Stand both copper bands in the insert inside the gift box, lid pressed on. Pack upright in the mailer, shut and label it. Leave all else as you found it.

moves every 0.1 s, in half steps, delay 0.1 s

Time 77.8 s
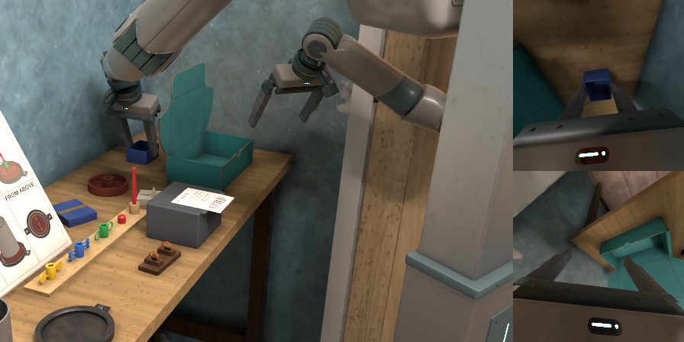C522 R519604600474583550412500453128e614582556 L436634615511591539404500528056e458544514

hold
L502496496500500500497
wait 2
L501498498500500500497
L501494498
L502470496
L500444487
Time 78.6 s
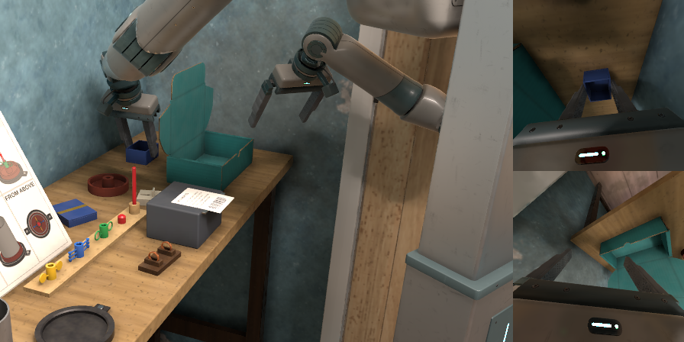C522 R519604600474583550412500453128e614582556 L436634615512591539404500528055e458544514

L493428452
L486426415
L478430382500502500500e422512361
L474434367e425504354
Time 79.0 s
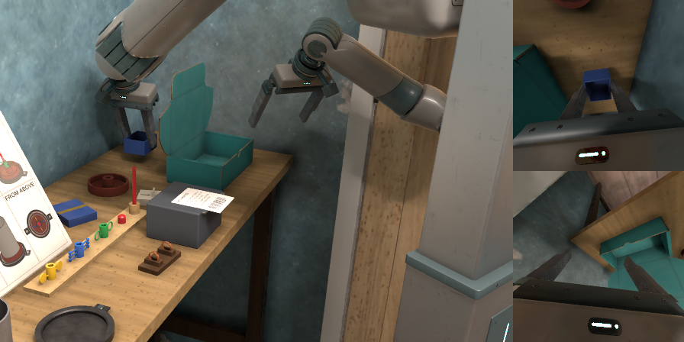C522 R519604601474583550412500453128e614582556 L435626610511591539404500527055e451545503

L475438361501504498500
L478440360
L486440361499504497500
L496438360499504497500
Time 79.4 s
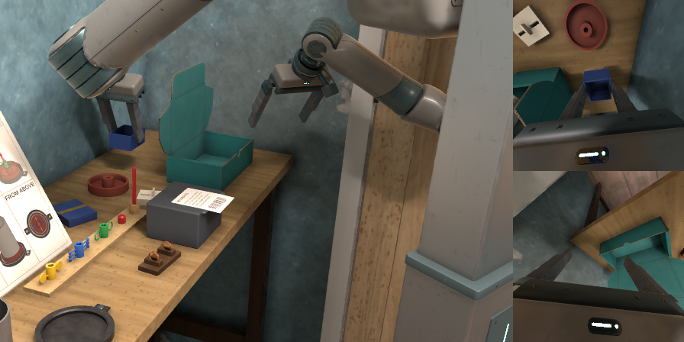C522 R519604600474583550412500453128e614582556 L431616589511591539404500528055e440546479

L513440361
L530440363
L556444374
L577450384
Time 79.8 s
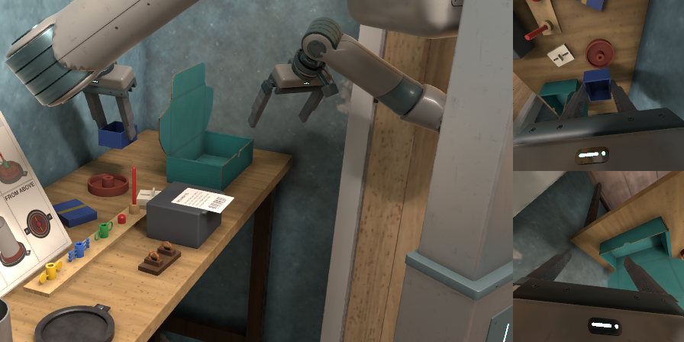C522 R519604600474583550412500453128e614582556 L431607568512591539404500530055e434543457

L602460401
L621468417498502499500
L636484438
L643498459
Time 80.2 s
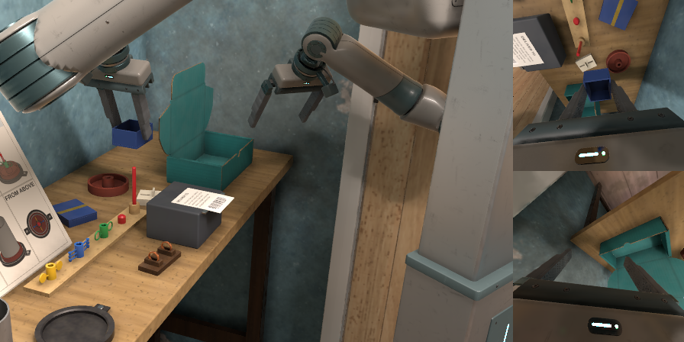C522 R519604600474583550412500453128e614582556 L444600551512591539405500530055e433540440

L645518487
L642536510
L634556526
L620574533
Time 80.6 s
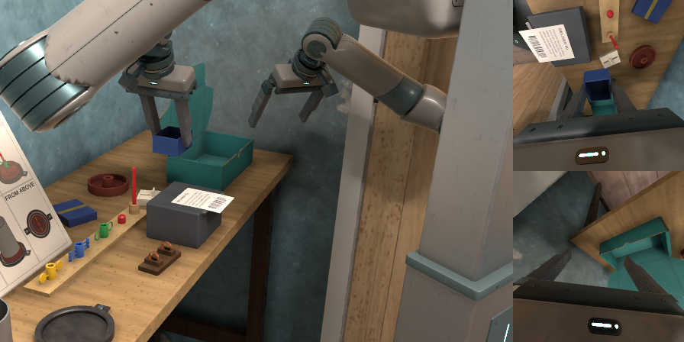C522 R519604600474583550412500453128e613582556 L466602547512592538405500530055e439547439

L593598528
L564614520
L535614511
L516596504
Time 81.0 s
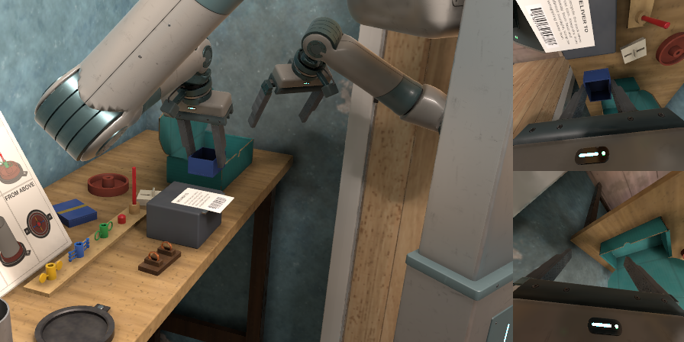C522 R519604600474583550412500453128e613582556 L482616552513592538405501530055e449558445

L504562500
hold
hold
hold
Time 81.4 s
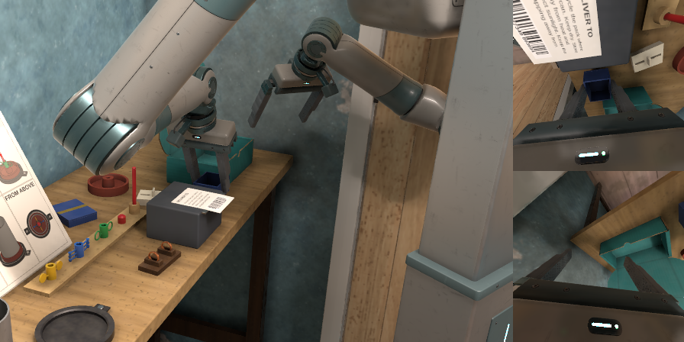C522 R519604600474583550412500453128e613582556 L484628553513592538405501530055e453562445

hold
L503498499
hold
L503504499
L501516498502502501500
L501526498
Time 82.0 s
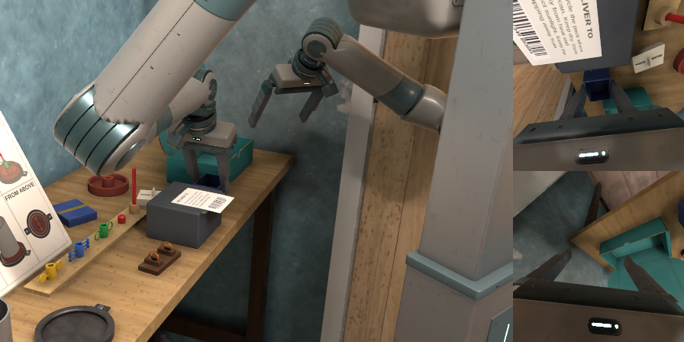C522 R519604600474583550412500453128e613582556 L484629553513592538405501530055e454562445

L501532498
L501528498
hold
L503508499499500502516
